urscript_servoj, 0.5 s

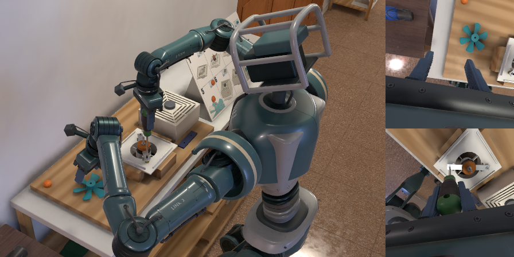R joints 111 -4 -92 79 -69 90 18, 391 111 240, 0 1 -100, 91 -42 0, 31. L joints 72 88 -53 126 -94 89 41, 389 375 226, 37 2 -93, 6 -100 0, 60. Torso joints 416. Base. Camera -382 1054 1220, 42 -65 -63, -81 -58 6
servoj([1.9321, -0.0753, -1.6078, 1.3847, -1.2047, 1.5695, 0.3220]) # right
rq_move(182) # right
servoj([1.2560, 1.5414, -0.9274, 2.2058, -1.6324, 1.5527, 0.7196]) # left
rq_move(116) # left
set_torso([0.416])
set_base([0.000, 0.000, 0.0000])

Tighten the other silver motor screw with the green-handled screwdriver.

servoj([2.0160, -0.0931, -1.7142, 1.3833, -1.1109, 1.4830, 1.3836]) # right
rq_move(197) # right
servoj([1.2562, 1.5393, -0.9275, 2.2028, -1.6326, 1.5537, 0.7183]) # left
set_base([0.000, 0.000, 0.0001])
